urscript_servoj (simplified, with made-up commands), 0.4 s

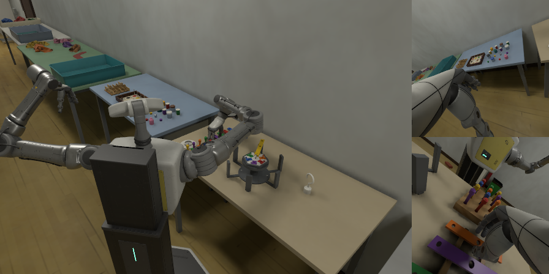R joints 83 51 -76 77 131 -92 -98, 632 -209 32, -1 0 -100, -77 64 1, 28, tips 15 29 134, 26 73 135, 7 73 135, -11 43 71. L joints -37 91 86 121 105 -98 27, 359 537 341, 0 0 -100, -100 0 0, 104, tips 9 10 133, 25 -112 135, 7 -113 135, -11 -113 131. Torso joints 563. Base. Camera -814 -416 952, 84 16 -52, 18 -98 -1
right: servoj([1.4434, 0.8965, -1.3219, 1.3448, 2.2931, -1.6116, -1.7119])
right: rq_move(185)
right: set_thumb([0.015, 0.029, 0.134])
right: set_index([0.026, 0.073, 0.135])
right: set_middle([0.007, 0.073, 0.135])
right: set_ring([-0.011, 0.043, 0.071])
left: servoj([-0.6374, 1.5814, 1.5023, 2.1080, 1.8341, -1.7039, 0.4771])
left: rq_move(0)
left: set_thumb([0.009, 0.010, 0.133])
left: set_index([0.025, -0.112, 0.135])
left: set_middle([0.007, -0.113, 0.135])
left: set_ring([-0.011, -0.113, 0.131])
set_torso([0.563])
set_base([0.000, 0.000, 0.0000])

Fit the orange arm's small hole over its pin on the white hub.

right: servoj([1.4307, 0.8926, -1.3221, 1.3473, 2.2836, -1.6006, -1.7151])
right: rq_move(186)
right: set_thumb([0.015, 0.028, 0.134])
right: set_middle([0.007, 0.074, 0.135])
set_base([0.000, 0.000, -0.0002])
